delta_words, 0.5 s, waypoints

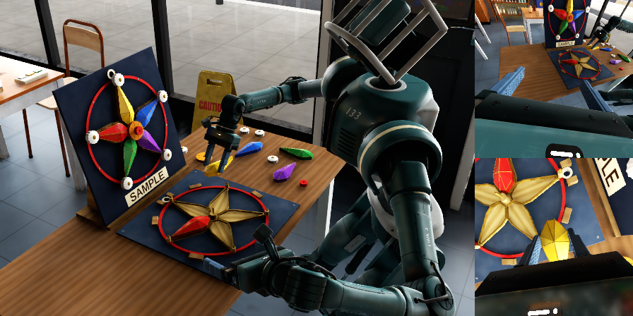R -90 892 1389, -32 87 -37, -77 0 64, 52. L -13 685 740, -54 36 76, 83 13 54, 110. Base. Camera 975, -1 53 85, 100 1 0

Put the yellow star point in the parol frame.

R left 14 near 51 ccw 34 close 4 B500500500
